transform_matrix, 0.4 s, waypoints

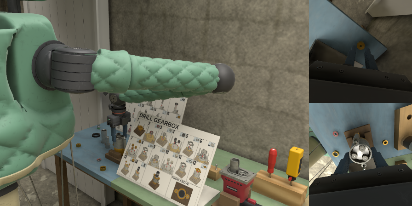R 523 -23 115, 0 0 -100, 98 -17 0, 57. L 912 314 49, 0 0 -100, 96 28 0, 25. Base. Camera -545 -955 762, 78 53 -32, 57 -82 1
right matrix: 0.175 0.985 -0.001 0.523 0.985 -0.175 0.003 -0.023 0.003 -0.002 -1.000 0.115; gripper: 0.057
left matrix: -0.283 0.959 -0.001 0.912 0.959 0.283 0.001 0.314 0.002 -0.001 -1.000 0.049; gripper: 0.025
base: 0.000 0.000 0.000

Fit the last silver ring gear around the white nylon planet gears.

right matrix: 0.175 0.985 -0.002 0.523 0.985 -0.175 0.002 -0.022 0.002 -0.003 -1.000 0.114; gripper: 0.068
left matrix: -0.283 0.959 -0.001 0.912 0.959 0.283 0.001 0.314 0.001 -0.001 -1.000 0.049
